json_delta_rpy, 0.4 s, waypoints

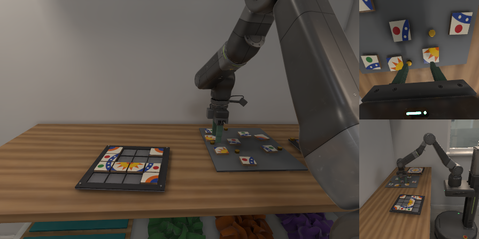R 634 76 60, 0 0 -100, -100 2 1, 57. Base. Camera -71 276 387, 94 -7 -34, -6 -100 3

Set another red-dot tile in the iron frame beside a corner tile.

{"arm": {"position": {"x": 34.2, "y": -80.2, "z": -9.7}, "rotation": {"roll": -0.2, "pitch": -0.1, "yaw": 0.9}}, "base": {"forward": 0.3, "left": -0.3, "turn_left": 0.0}}
